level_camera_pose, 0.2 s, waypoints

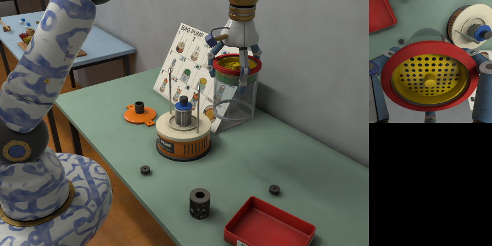R 131 358 792, 0 100 5, -11 -5 99, 103, tips 0 -62 147, 50 29 147, -51 29 147. Base. Camera 665, 0 53 85, 100 0 0
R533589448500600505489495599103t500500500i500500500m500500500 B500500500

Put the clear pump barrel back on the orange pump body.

R527577454500600505489495599088t500516500i480488499m520488499
